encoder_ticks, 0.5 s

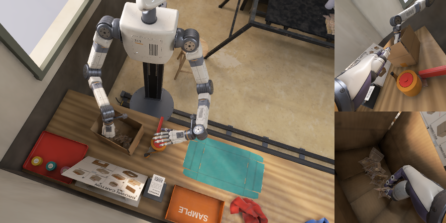R joints 18 24 -34 97 16 -78 23, 515 -175 865, -19 -12 -97, 96 17 -21, 0, tips 14 32 124, 25 46 124, 7 47 126, -10 43 56, -22 42 51. L joints 17 28 -7 86 88 -80 -72, 523 191 963, 10 -41 -91, -21 88 -42, 30, tips 56 -104 74, 27 -144 97, 5 -153 102, -18 -145 97, -40 -123 85. Torso joints 838. Base. Camera 875 156 2241, -38 0 -92, -14 99 6
2257,2325,1662,3157,2234,1161,2305,0,14,32,124,25,46,124,7,47,126,-10,43,56,-22,42,51,2244,2362,1969,3025,3046,1142,1225,30,56,-104,74,27,-144,97,5,-153,102,-18,-145,97,-40,-123,85,838,0,0,2048

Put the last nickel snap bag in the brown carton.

2261,2320,1659,3138,2233,1164,2302,26,15,26,124,25,68,126,6,69,125,-10,40,66,-21,40,59,2244,2362,1969,3024,3047,1142,1225,30,56,-104,74,27,-143,98,5,-154,102,-18,-145,97,-40,-122,86,838,0,0,2048
